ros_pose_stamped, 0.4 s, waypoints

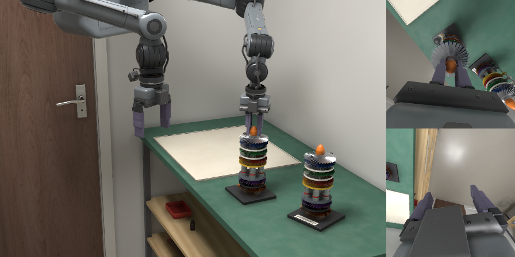R 463 -266 356, 0 0 -100, 0 -100 0, 94. L 519 170 240, 0 0 -100, 93 37 0, 26. Base. Camera 1518 -1387 893, -59 73 -33, 78 63 0
right_pose: {position: {x: 0.4635, y: -0.2660, z: 0.3557}, orientation: {x: 1.000, y: 0.000, z: 0.000, w: 0.000}}
right_gripper: {position: 0.0940}
left_pose: {position: {x: 0.5185, y: 0.1704, z: 0.2404}, orientation: {x: 0.560, y: 0.828, z: 0.001, w: 0.001}}
left_gripper: {position: 0.0256}
base: {forward: 0.0000, left: 0.0000, turn_left: 0.000}

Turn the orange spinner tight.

right_pose: {position: {x: 0.4637, y: -0.2658, z: 0.3558}, orientation: {x: 1.000, y: 0.000, z: 0.000, w: 0.000}}
left_pose: {position: {x: 0.5185, y: 0.1705, z: 0.2404}, orientation: {x: 0.858, y: 0.514, z: 0.000, w: 0.001}}
left_gripper: {position: 0.0005}
base: {forward: 0.0001, left: -0.0001, turn_left: 0.000}
